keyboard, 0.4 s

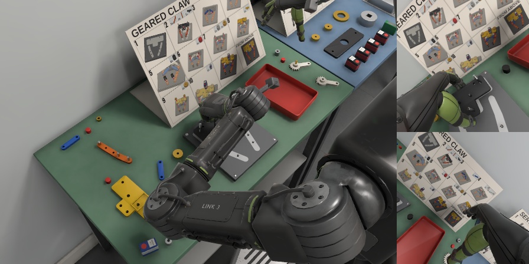R 239 733 858, 0 100 -1, -81 1 58, 96, tips 15 -12 123, 21 106 124, 4 106 125, -13 107 122, -28 104 102. L 60 869 636, 0 100 3, 69 2 -73, 72, tips 15 1 125, 24 -86 125, 6 -86 125, -10 -42 56, -22 -42 51. Base. Camera 915, 0 82 57, 100 0 0

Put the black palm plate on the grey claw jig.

L> f2 w2 x15
